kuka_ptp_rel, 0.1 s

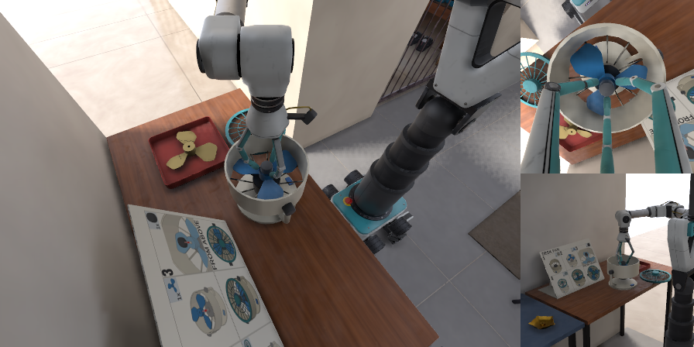R joints 89 42 -92 100 -93 87 -149, 500 -119 917, 0 0 -100, 89 46 0, 38, tips 0 -25 199, 22 12 199, -22 12 200. Torso joints 363. Camera 680 168 1414, -26 -47 -84, -86 51 -2

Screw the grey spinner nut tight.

GRIP(27.8)
SET_thumb({thumb_x 0.0, thumb_y 1.4, thumb_z 0.0})
SET_index({index_x -1.0, index_y -0.5, index_z 0.0})
SET_middle({middle_x 1.0, middle_y -1.0, middle_z 0.0})
